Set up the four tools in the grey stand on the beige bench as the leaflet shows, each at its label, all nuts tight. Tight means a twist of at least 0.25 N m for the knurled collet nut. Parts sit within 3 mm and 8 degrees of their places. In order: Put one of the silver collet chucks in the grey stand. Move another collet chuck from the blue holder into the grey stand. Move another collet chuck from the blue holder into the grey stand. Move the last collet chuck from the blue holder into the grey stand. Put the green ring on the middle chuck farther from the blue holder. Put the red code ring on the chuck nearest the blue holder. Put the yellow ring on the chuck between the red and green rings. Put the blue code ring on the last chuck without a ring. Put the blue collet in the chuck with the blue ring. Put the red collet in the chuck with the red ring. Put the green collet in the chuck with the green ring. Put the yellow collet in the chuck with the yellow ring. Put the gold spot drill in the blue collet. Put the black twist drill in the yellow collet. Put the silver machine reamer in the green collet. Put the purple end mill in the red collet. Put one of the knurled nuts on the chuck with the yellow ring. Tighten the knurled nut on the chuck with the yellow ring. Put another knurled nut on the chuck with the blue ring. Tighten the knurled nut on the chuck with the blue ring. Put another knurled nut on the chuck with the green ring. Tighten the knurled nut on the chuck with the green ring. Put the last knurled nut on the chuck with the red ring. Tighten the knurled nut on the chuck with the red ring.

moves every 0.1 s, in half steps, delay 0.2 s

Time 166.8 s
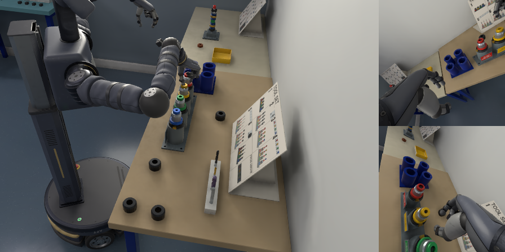C541 R519686533500600500577500564018t515524624i515571625m506544574r490540566l479539559e485649436 L464663637500600500400500495046t515484624i524423625m506422625r490460566l479461559e375646673

R530514401500496500500i500498500
R530516401498496501500t501506499i501493499m500500498r500500498l500500499
R529516399498496501500t500501500i500499500m500500499r500501500l501500500
R532514400500496500500t500505499i500495499m500500499r500500499l500500499
R532514400500496500500t499500500i499500500m500500501r500500501l500500501
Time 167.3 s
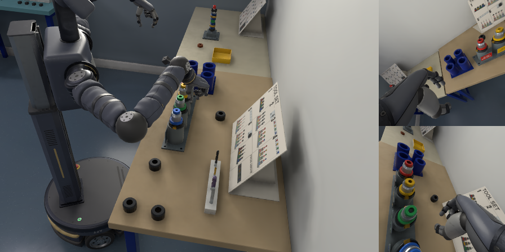C541 R527690506500600500574500567007t515531624i516563625m506543573r490540565l478539559e469658419 L464663637500600500400500495046t515484624i524423625m506422625r490460566l479461559e375646673

R529516399500496500500t499498501i499501501
R529516399500496500500t500497501
R530514401500496500500
R530514401500496500500
R530516401498496501500
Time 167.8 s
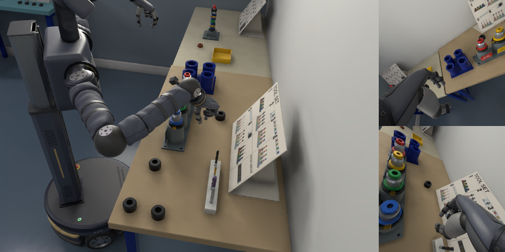C541 R535694478500600500572500570009t515530624i515565626m506543574r490540566l478539560e457662411 L464663638500600500400500495046t515484624i524423625m506422625r490460566l479461559e375646673

R530516401497496499500
R529520404499494498500
R526536415
R521552433500496500500
R512562458
